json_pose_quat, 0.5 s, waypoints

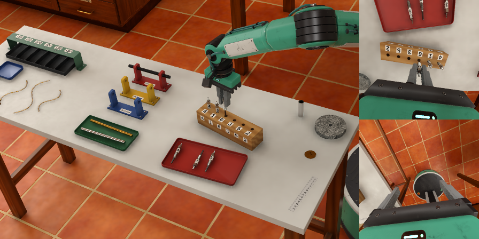R 491 97 267, 0 0 -100, 0 -100 0, 110. L 452 598 120, 0 1 -100, 100 -2 0, 12. Camera -501 1694 1398, 54 -50 -68, -75 -65 -12
{"right": {"position": [0.491, 0.097, 0.267], "rotation": [0.001, 1.000, 0.000, -0.001], "gripper": 0.110}, "left": {"position": [0.452, 0.598, 0.120], "rotation": [0.004, -0.716, -0.698, -0.002], "gripper": 0.012}}

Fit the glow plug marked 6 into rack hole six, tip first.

{"left": {"position": [0.452, 0.598, 0.075], "rotation": [0.004, -0.716, -0.698, -0.003], "gripper": 0.000}}
